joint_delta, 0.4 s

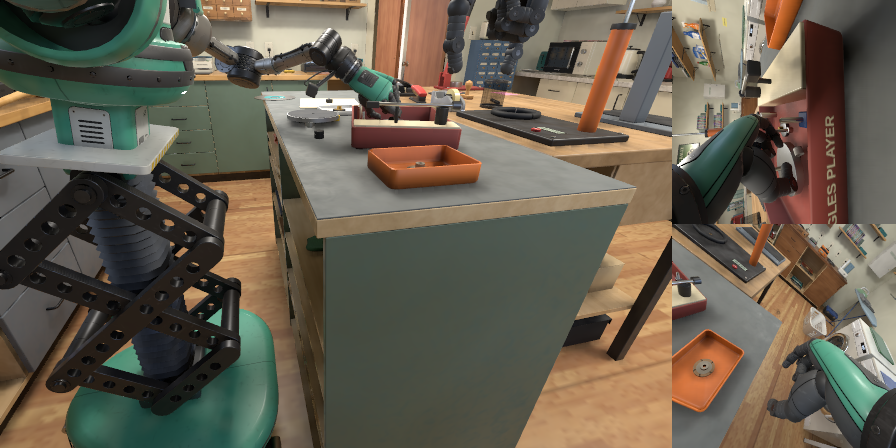R joints 123 79 -96 117 79 -75 41, 502 -307 1045, -1 1 -100, 100 -1 -1, 35, tips 15 12 124, 15 81 126, 6 43 74, -10 40 66, -21 39 60. L joints 59 47 -58 118 29 -65 -6, 562 120 895, 54 35 -77, -53 85 1, 14, tips 17 -27 106, 17 -67 108, 6 -44 74, -10 -40 66, -22 -40 59. Torso joints 214. Base. Camera 233 -687 1057, 21 86 -47, 97 -24 1

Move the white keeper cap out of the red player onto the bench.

R500499500499500500500501t500500500i500500500m500500500r500500500l499500500 L480495489488473521507499t500499500i501501501m500500501r500500501l501501500 B500500500
